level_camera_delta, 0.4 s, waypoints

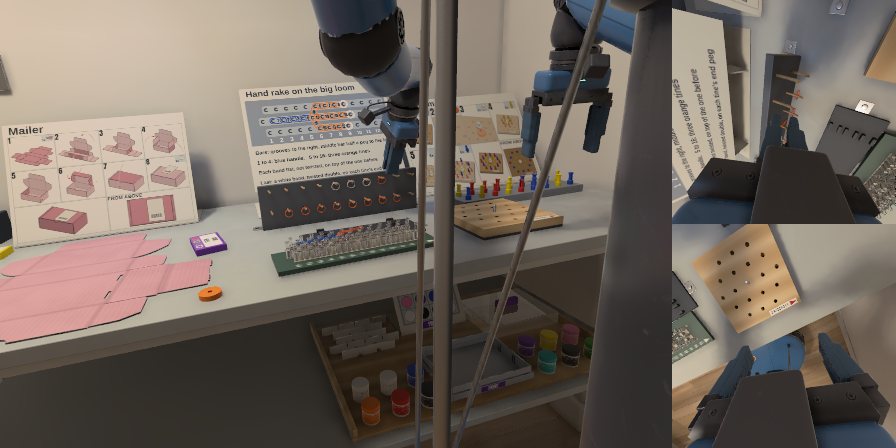R 374 87 649, 1 99 14, 100 0 -2, 94. L 117 131 878, -17 91 39, 22 42 -88, 12. Base. Camera 250, -2 28 96, 100 8 0

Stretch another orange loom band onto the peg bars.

R500500500 L497520510 B500500500
